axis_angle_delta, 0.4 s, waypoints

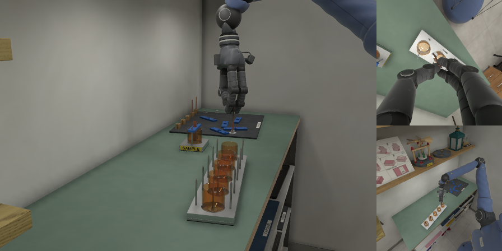R 465 -549 199, 7 21 -98, 11 97 22, 0, tips 0 -8 176, 15 6 178, -15 6 178. Base. Camera 1080 323 415, -46 -85 -25, -88 47 0

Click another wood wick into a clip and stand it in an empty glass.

position: 8.6 8.4 -1.5; rotation: 0.02 -0.03 1.00 12.1; gripper: 0.0; thumb: 0.0 0.1 0.0; index: 0.0 -0.1 -0.1; middle: 0.0 0.0 0.0
base: 0.0 0.0 0.0
